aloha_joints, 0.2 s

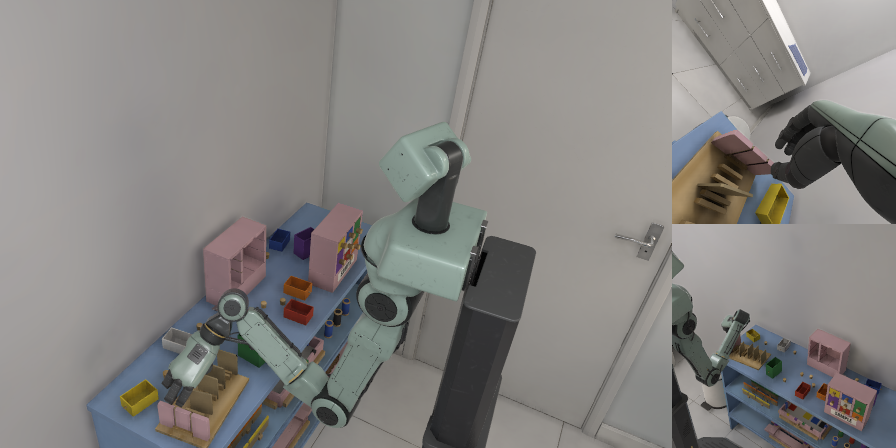R joints 3 7 121 41 -103 -80, 530 112 150, 38 4 -92, 1 100 4, 23, tips 20 35 149, 30 77 150, 8 77 150, -14 48 79. Torso joints 666. Base. Camera -113 918 1375, 27 -77 -57, -92 -38 8
[0.051, 0.128, 2.117, 0.724, -1.800, -1.398, 0.20, 0.020, 0.035, 0.149, 0.030, 0.077, 0.150, 0.008, 0.077, 0.150, -0.014, 0.048, 0.079, 0.666, 0.000, 0.000, 0.000]

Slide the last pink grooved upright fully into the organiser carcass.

[0.015, 0.131, 2.102, 0.695, -1.812, -1.438, 0.20, 0.020, 0.035, 0.149, 0.030, 0.077, 0.150, 0.008, 0.077, 0.150, -0.014, 0.048, 0.080, 0.666, 0.000, 0.000, 0.000]
